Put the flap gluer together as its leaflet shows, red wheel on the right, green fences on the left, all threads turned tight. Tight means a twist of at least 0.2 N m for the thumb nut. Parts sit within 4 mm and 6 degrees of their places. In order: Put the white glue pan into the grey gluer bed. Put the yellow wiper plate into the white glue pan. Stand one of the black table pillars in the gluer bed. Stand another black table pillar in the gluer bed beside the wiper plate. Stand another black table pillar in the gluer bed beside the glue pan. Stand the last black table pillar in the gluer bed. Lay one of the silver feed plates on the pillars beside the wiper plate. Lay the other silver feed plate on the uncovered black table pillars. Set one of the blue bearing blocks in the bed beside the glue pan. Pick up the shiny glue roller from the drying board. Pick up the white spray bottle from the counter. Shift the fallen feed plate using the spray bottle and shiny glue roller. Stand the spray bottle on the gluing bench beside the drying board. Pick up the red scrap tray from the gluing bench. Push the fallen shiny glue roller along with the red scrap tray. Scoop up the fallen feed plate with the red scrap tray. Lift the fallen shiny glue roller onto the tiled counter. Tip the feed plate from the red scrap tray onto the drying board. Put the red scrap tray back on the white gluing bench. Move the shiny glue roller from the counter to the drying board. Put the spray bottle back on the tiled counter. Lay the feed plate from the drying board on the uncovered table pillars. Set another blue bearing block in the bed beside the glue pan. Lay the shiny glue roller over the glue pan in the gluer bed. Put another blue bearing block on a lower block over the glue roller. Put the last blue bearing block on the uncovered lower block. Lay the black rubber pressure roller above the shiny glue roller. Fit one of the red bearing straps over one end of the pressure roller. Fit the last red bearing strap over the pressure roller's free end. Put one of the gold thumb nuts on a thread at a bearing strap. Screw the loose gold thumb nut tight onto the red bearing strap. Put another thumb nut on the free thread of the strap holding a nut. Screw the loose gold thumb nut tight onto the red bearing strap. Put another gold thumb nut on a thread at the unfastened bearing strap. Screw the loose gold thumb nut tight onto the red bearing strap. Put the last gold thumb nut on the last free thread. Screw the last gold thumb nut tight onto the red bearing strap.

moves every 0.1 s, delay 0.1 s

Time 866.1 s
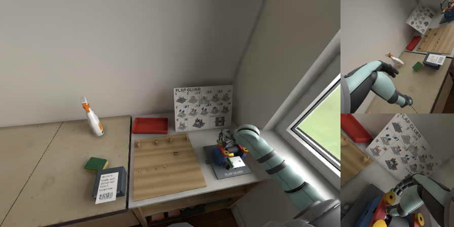C541 R576639352500600500499500600038t512510605i517561606m504561606e611605264 L384569265500600500486500401064t513499604i517422606m503423605e376553176 E478536

R485499505t501508500
R491499512
R497499516t500505500
R507498516
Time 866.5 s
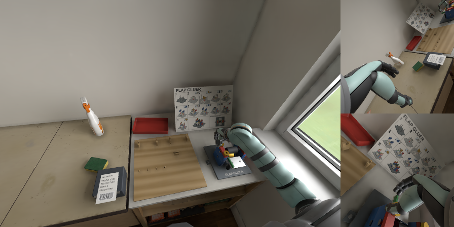C541 R571639355500600500499500600035t514513605i517561606m504561606e608607267 L384569265500600500486500401064t513499604i517422606m503423605e376553175 E478536

R516498512t498506499
R521498501t495505499
R521499490t493503499e509497486
R516500480t492497500e508499479
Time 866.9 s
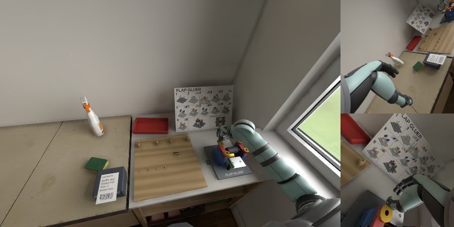C541 R577639358500600500499500600023t517526603i517561606m504561606e609605269 L384569265500600500486500401064t513499604i517422606m503423605e376553175 E478536

R509501475t494492501
R495499482t497490502
R483498494t501494501
R480499502t503498501
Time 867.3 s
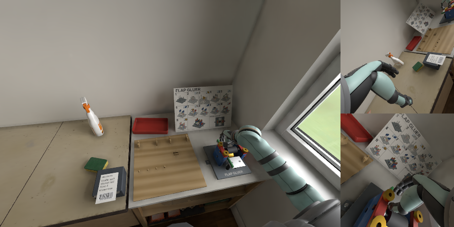C541 R577639351500600500499500600029t509519604i517561606m504561606e611606262 L384569265500600500486500401064t513499604i517422606m503423605e376553176 E478536

R483499507
R489499513t505503500
R497499517t504506500
R507498516t502508499
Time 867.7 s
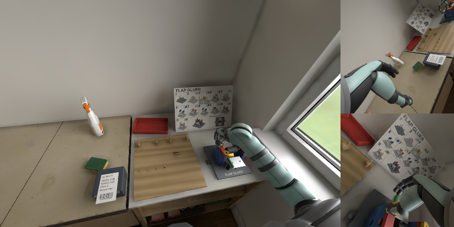C541 R571639355500600500499500600036t514513605i517561606m504561606e607608267 L384569265500600500486500401064t513499604i517422606m503423605e376553176 E478536

R516498512t500508499
R521498502t497507499
R521499491t494503499
R516500481t493497500
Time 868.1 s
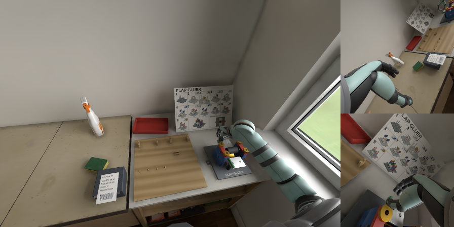C541 R577639358500600500499500600022t518526603i517561606m504561606e609606269 L384569265500600500486500401064t513499604i517422606m503423605e376553175 E478536

R510500475t493492501
R496500481t494485503
R483499493t497486502
R480499502t500494501
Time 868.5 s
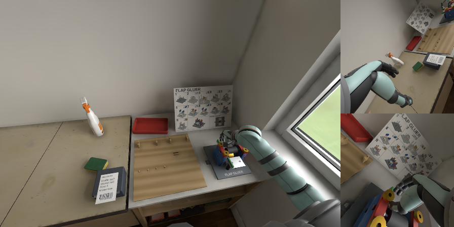C541 R577639351500600500499500600028t510520604i517561606m504561606e611605262 L384569265500600500486500401064t513499604i517422606m503423605e376553176 E478536

R483499507t503498501
R489499513
R497499517t503504500
R508498516t502507500
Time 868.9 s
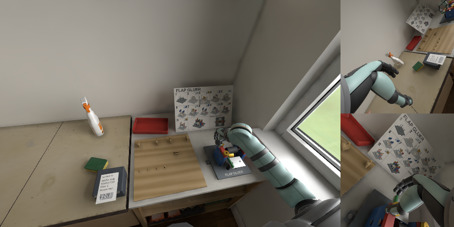C541 R571639355500600500499500600036t513513605i517561606m504561606e608608267 L384569265500600500486500401064t513499604i517422606m503423605e376553175 E478536

R517498511t500507499
R521498502t496508499
R522500491
R518501480t491499500
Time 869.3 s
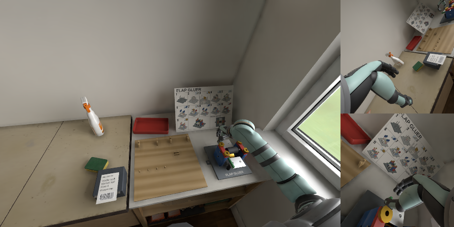C541 R577639358500600500499500600023t522525603i517561606m504561606e609606269 L384569265500600500486500401064t513499604i517422606m503423605e377553175 E478536

R512502475t489492501
R497502481t488484503
R484502490t490478504
R479499499t496481503
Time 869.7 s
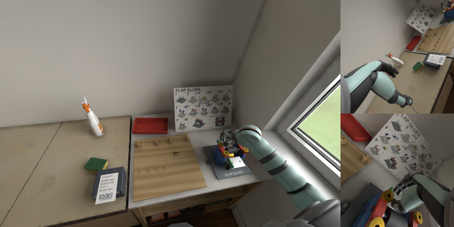C541 R577639351500600500499500600023t508525603i517561606m504561606e611605262 L384569265500600500486500401064t513499604i517422606m503423605e375553175 E478536

R481498506t501488501
R488499513t504494501
R496499517t506500501
R508498516t505505500
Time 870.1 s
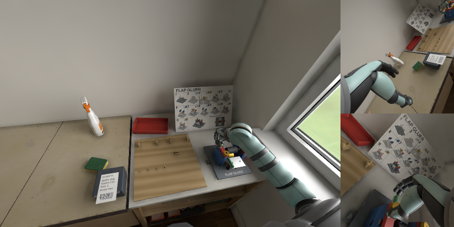C541 R571639355500600500499500600044t508504604i517561606m504561606e608607267 L384569265500600500486500401064t513499604i517422606m503423605e376553176 E478536

R515498513t504513500
R513498509t501522500
Rt495526500
Rt492527499
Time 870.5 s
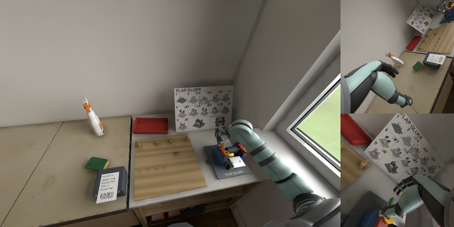C541 R574639359499600500500500600047t524501604i517561606m504561606e608606271 L384569265500600500486500401064t513499604i517422606m503423605e377553176 E478536

Rt490527498
Rt489522497
Rt492505499
Rt497494501
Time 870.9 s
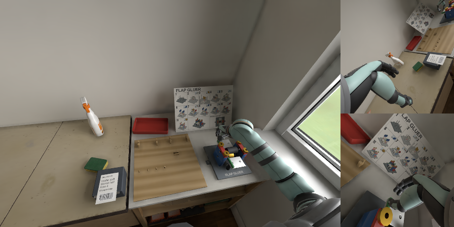C541 R575639359500600500499500600020t514529603i517561606m504561606e608606270 L384569265500600500486500401064t513499604i517422606m503423605e376553175 E478536

Rt499490502
Rt501491502
Rt501495501
Rt501495501
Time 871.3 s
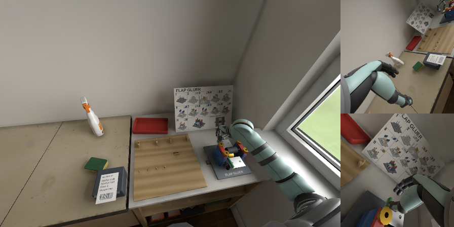C541 R575639360500600500499500600026t511522604i517561606m504561606e608606271 L384569265500600500486500401064t513499604i517422606m503423605e376553175 E478536

R504499496t502494501i500501500m500501500
R511499491t502493500
R514500483t500491500
R512500475t499488501
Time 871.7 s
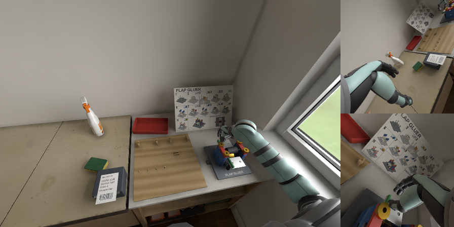C541 R578639357500600500499500600024t514525603i517562606m504562606e610605268 L384569265500600500486500401064t513499604i517422606m503423605e376553175 E478536

R502500477t498483502e503503481
R488499487t500484502
R484499495t500498500
R491500496t500504500
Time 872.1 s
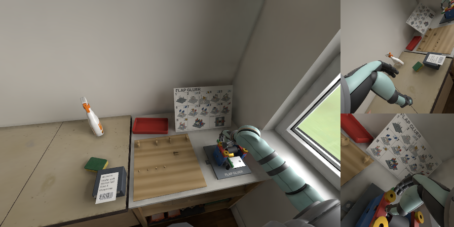C541 R576639351500600500499500600038t513511605i517562606m504562606e611606263 L384569265500600500486500401064t513499604i517422606m503423605e376553176 E478536

R498499496t500508500i500494500m500494500
hold
Rt500506500i500493500m500494500
R501499498t500506500i500493500m500494500
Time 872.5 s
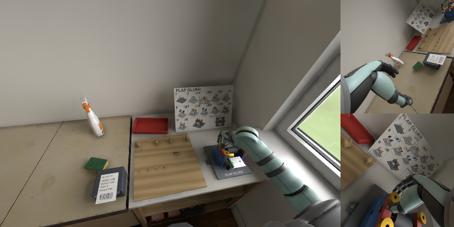C541 R575639349500600500499500600026t513518605i517557606m504557606e610606262 L384569265500600500486500401064t513499604i517422606m503423605e376553175 E478536

Rt500506500i500497500m500494500
Rt500506499i500498499m500496499
Rt501508498i500491497m500497498
Rt502517495i500486496m500494497
Rt502520493i499484495m500493497
Rt502517495i499486496
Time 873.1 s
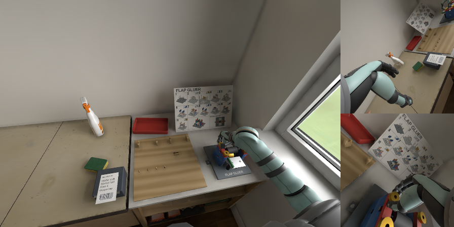C541 R575639349500600500499500600019t512522605i518554606m503554605e610606262 L384569265500600500486500401064t513499604i517422606m503423605e376553175 E478536

Rt502515496m500495498
hold
R501498499500506500500t503517495i499486495m501494498
R501498499500518500500t503519493i499485494m501494497
R500499499500525500500t503517495i499486495m501494498
R500498499500527500500t504519494i499485495m500493497
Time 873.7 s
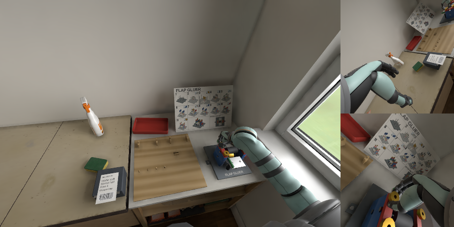C541 R575639349500600500511500599019t511523604i518554606m504553605e607609262 L384569265500600500486500401064t513499604i517422606m503423605e376553175 E478536

R501498499500527500500t506522493i498484495m500492497
R502499499500528500500t506523492i498484494m500491496
R502499498500528499500t506522492m500490496
R502499498500527499500
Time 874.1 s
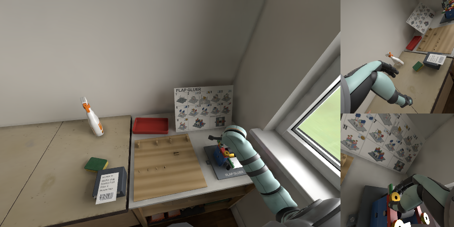C541 R575639349499600500550500586018t511523604i518552606m503555606e595618265 L384569265500600500486500401064t513499604i517422606m503423605e376553175 E478536

R503499498500528500500
R503498497499528500500
R503498497499522499500t509522493i498486495e468507511
hold
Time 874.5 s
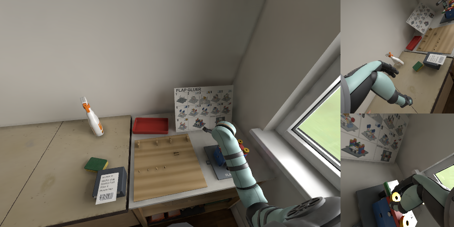C541 R575639349499600500581501559017t509524604i519552605m503555606e577624269 L384569265500600500486500401064t513499604i517422606m503423605e376553175 E478536

hold
hold
Rt506511497i499493497m501494498
R503499496t499500500i500499500m500499500
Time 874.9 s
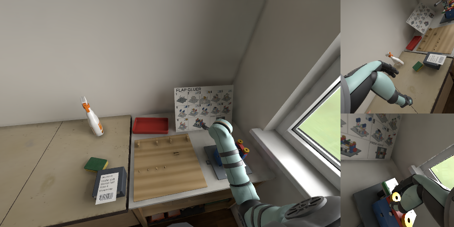C541 R575639349500600500585500552017t509524604i519552606m503556606e574624270 L385569265500600500486500401064t513499604i517422606m503423605e376553174 E478536

Rt500499500i500501500m500501500
Rt500498500i499501500m500501500
R503499497500501500500t501498500i499501500m500502500
Rt500497500i499501499m500503500
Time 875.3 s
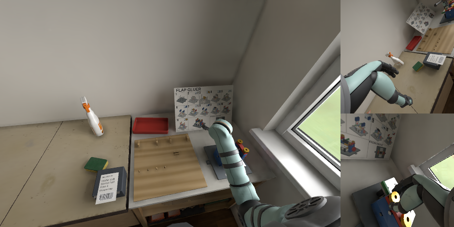C541 R575639349500600500586500551022t508522604i520556606m503557606e574624271 L385569265500600500486500401064t513499604i517422606m503423605e376553175 E478536

Rt502494500i499507499m500506499
Rt503496500i499507499m500504499
Rt503497500i499506499
Rt503499500i499501500
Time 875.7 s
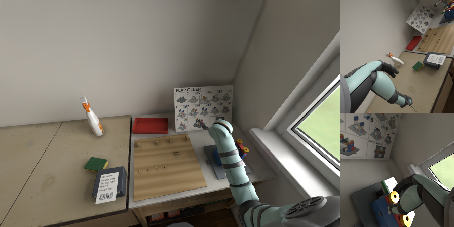C541 R575639349500600500586500551032t510517604i519562605m503562605e573625271 L384569265500600500486500401064t513499604i517422606m503423605e376553175 E478536

R502499500500490500500t502500500m501500500
R502499500500471500500
R501499499500458501500
R501499498500455501500e567470485
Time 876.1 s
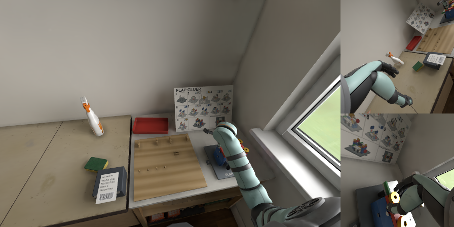C541 R575639349501600500568500573033t513517604i518562605m504562605e583623268 L384569265500600500486500401064t513499604i517422606m503423605e376553175 E478536

R500499499500454501500
R500498499500454501500
R500498500500465501500
R500498500500483501500
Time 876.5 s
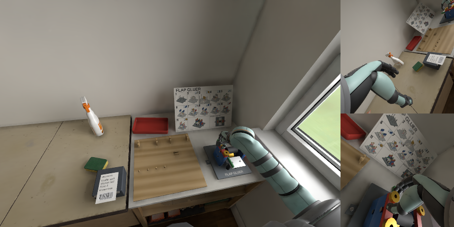C541 R575639349501600500508500600033t513517604i518562605m504562605e608608263 L384569265500600500486500401064t513499604i517422606m503423605e376553175 E478536

Rt500504500i500495500m500495500
R501498499
Rt500504500i500495500m500495500
Rt500503500i500495500m500495500
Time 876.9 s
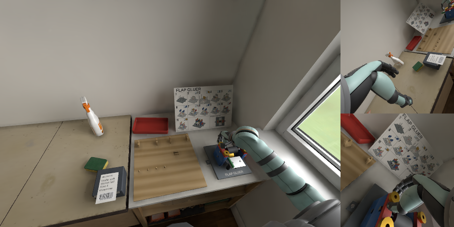C541 R575639349500600500499500600025t513520604i518558605m504558605e612605262 L384569265500600500486500401064t513499604i517422606m503423605e376553175 E478536

Rt500503500i500499500m500495500
Rm500495500
Ri500496499m500499499
Rt501511497i500490497m500497498
Rt501515495i499487496m500495497
Rt501514496
Rt501514496m500495498
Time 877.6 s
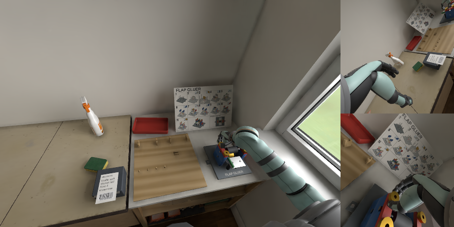C541 R575639349500600500499500600019t513523604i517556605m504554605e612605262 L384569265500600500486500401064t513499604i517422606m503423605e376553175 E478536

hold
R500498499500505500500t501515496i500487497
R500498499500515500500
R500498499500522500500i500487496
R500498499501525500500t502516496m500495499
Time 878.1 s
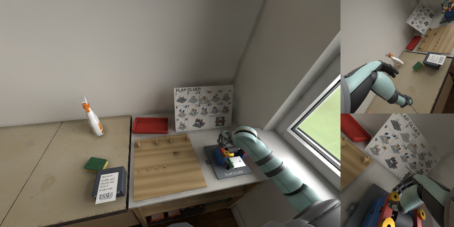C541 R575639349500600500510501600019t512523604i518555606m503554605e609607262 L384569265500600500486500401064t513499604i517422606m503423605e376553175 E478536

R501499499500525500500t504516495
R501499499500524500500t506519494i498486495m500494498
R501499499500524499500t508521493i498486495m501493498
R501499499500525499500t510521493m501493497
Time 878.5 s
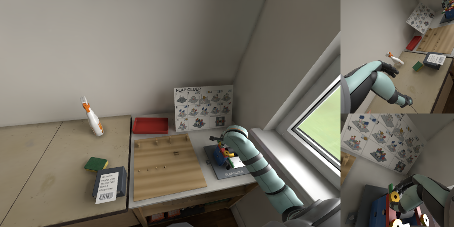C541 R575639349499600500546500589017t508524604i519554605m503554605e599615265 L384569265500600500486500401064t513499604i517422606m503423605e376553175 E478536

R500498499500525500500
R500498499500525500500t513520493m500493497
R500499499500519500500
R498498500500509500500t515520493i499485495m500496499
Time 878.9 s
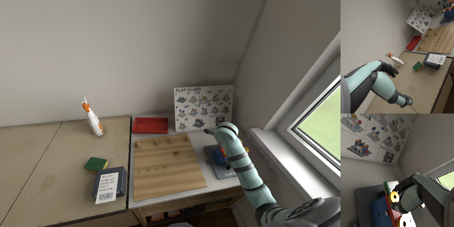C541 R575639349500600500575500566015t505525603i518554605m504551604e583622268 L384569265500600500486500401064t513499604i517422606m503423605e376553175 E478536

hold
Rt516519493i499484494m500498499
R498498501
Rt509510498i499492498m500499500
Rt499500500i499500500m500500501
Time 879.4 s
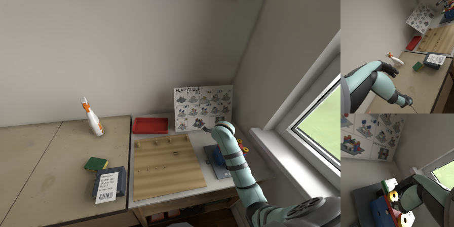C541 R575639349500600500580500559014t507526603i519554605m504550604e578623270 L384569265500600500486500401064t513499604i517422606m503423605e376553176 E478536

Rt499499500i500501500m500501500
Rt500498500i500501500m500502500
Rt502498500i500502500
Rt502497500i500502500m500502500
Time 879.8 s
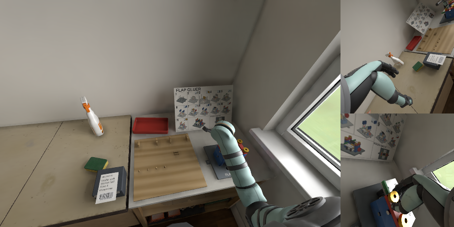C541 R575639349500600500581500559018t504524603i519557606m504553605e579623270 L384569265500600500486500401064t513499604i517422606m503423605e376553175 E478536

Rt505493501i499506500m500508500
R500499500t507493501m500509500
Rt506495501i499503500m500508500
Rt504498501m500503501
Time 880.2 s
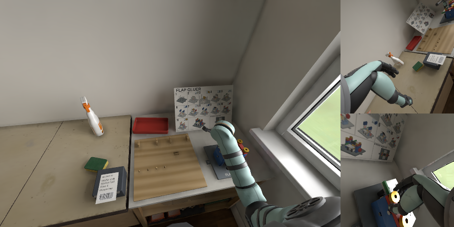C541 R575639349500600500580500559031t510517604i518562606m503561605e579623270 L384569265500600500486500401064t513499604i517422606m503423605e376553175 E478536

R501499500500490500500
R501499500500474500500m500499500e544484491
R502499499500463500500
R502499498500459501500
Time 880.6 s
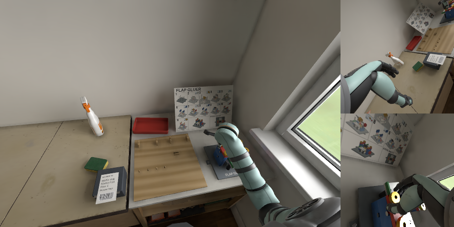C541 R575639349501600500562500578033t512516605i518562606m503562605e588621268 L384569265500600500486500401064t513499604i517422606m503423605e376553175 E478536

R501499499500459501500
R500498499500459501500
R500498499500468501500
R501498500500484501500
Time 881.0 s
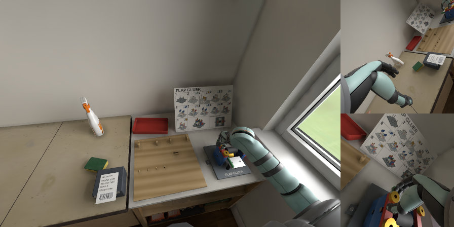C541 R575639349501600500507500600033t512516605i518562606m503562605e609607263 L384569265500600500486500401064t513499604i517422606m503423605e376553175 E478536

Rt500506500i500493500m500495500
hold
Ri500493499
Rt500505500i500493499m500495500
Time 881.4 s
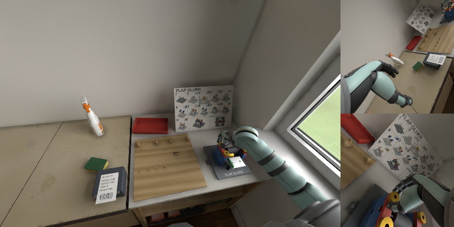C541 R575639349500600500499500600024t512521605i518557606m503558605e613604263 L384569265500600500486500401064t513499604i517422606m503423605e376553175 E478536

Rt500500499i500498499m500495500
hold
Rt500502500m500499500
Rt501511498i499492498m500499499
Rt502519495i499487497m500496498
